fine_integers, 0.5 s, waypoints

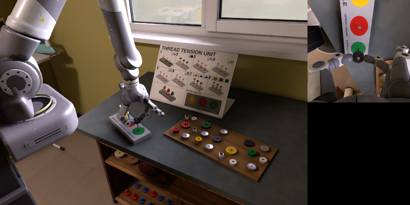R 421 -1 838, 0 0 -100, 99 -13 0, 28, tips 0 -28 157, 30 111 168, 0 23 159, -30 111 168. Camera -31 -678 1406, 54 66 -51, 74 -67 -9
42126,-104,83768,-23643,-20685,-37,2787,0,-2807,15722,3034,11084,16823,0,2310,15944,-3034,11072,16832

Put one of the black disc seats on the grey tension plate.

42115,-84,79059,-23673,-20675,-39,2463,0,-2715,15672,3034,11434,16623,0,2154,15940,-3034,11422,16632
